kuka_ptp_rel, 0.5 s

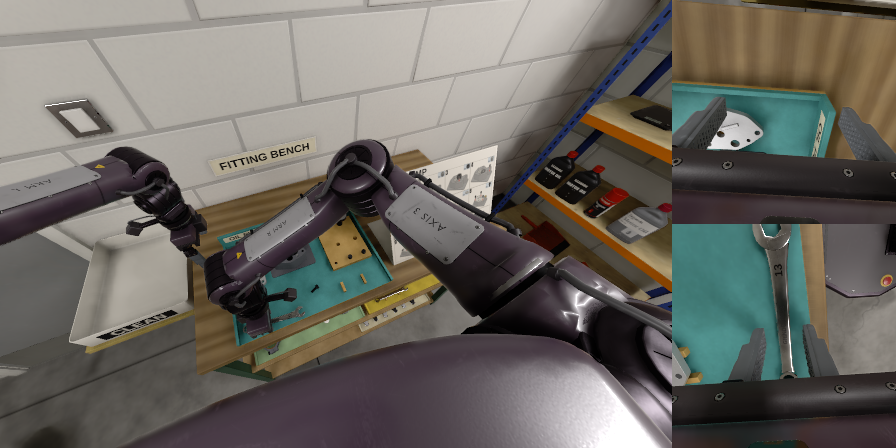R joints 88 -14 -120 85 -61 0 -82, 339 113 835, 0 0 -100, -100 -2 0, 35. L joints 98 35 -118 76 -68 12 47, 567 250 929, 0 -1 -100, 99 10 0, 110. Torso joints 783. Base. Camera 128 -19 1486, 58 -18 -79, -29 -96 0

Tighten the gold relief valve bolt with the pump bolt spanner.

R: PTP_REL {A1 -2.30, A2 0.28, A3 0.50, A4 -1.34, A5 -0.79, A6 -1.69, A7 -1.48}
L: PTP_REL {A1 0.05, A2 0.08, A3 0.02, A4 0.11, A5 -0.02, A6 -0.02, A7 0.02}
